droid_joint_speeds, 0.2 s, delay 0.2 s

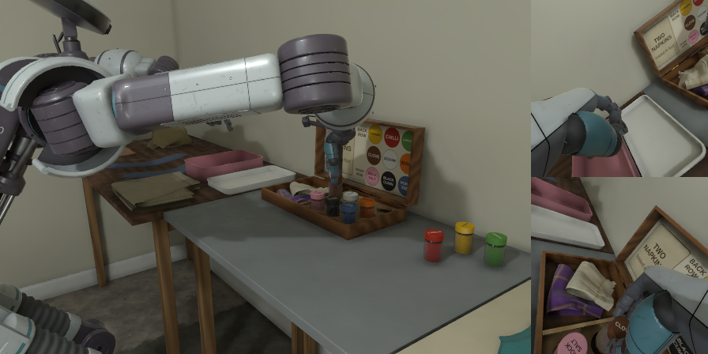R joints -41 126 63 100 102 -38 -7, 789 -214 114, 1 1 -100, 69 73 1, 33, tips 21 30 153, 30 83 155, 6 85 155. L joints 149 74 -113 131 65 -60 55, 646 277 206, 8 -1 -100, -98 17 -8, 0, tips 44 -96 117, 41 -136 150, 8 -50 80. Torso joints 369. Base. Camera -131 -1148 497, 56 78 -28, 81 -59 -4

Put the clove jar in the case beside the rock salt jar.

[0.00, 0.00, -0.01, 0.00, -0.01, 0.01, 0.01, 0.85, 0.000, 0.000, 0.000, 0.000, 0.000, 0.000, 0.000, 0.000, 0.000, 0.00, 0.00, 0.00, 0.00, 0.00, 0.00, 0.00, 1.00, 0.000, 0.000, 0.000, 0.000, 0.000, 0.000, 0.000, 0.000, 0.000, 0.000, 0.000, 0.000, 0.00]
